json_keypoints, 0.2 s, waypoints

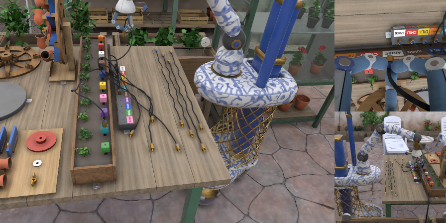R 565 -151 214, 8 9 -99, 54 83 11, 6, tips 0 -13 134, 8 6 130, -8 6 129. Base. Camera 705 1171 805, -23 -74 -63, -97 22 9
{"arm": {"points": [555.8, -161.3, 333.0, 557.8, -161.6, 212.4, 571.9, -140.3, 215.3], "thumb": [0.0, -13.1, 134.1], "index": [7.6, 6.3, 130.3], "middle": [-7.6, 5.8, 129.5]}, "base": [0.0, 0.0, 0.000]}

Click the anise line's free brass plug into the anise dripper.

{"arm": {"points": [613.8, -160.6, 319.3, 615.8, -163.9, 198.9, 626.6, -147.1, 200.3], "thumb": [0.0, -3.3, 126.8], "index": [0.6, 0.4, 124.7], "middle": [-0.5, 1.3, 124.5]}, "base": [0.0, -0.1, 0.000]}
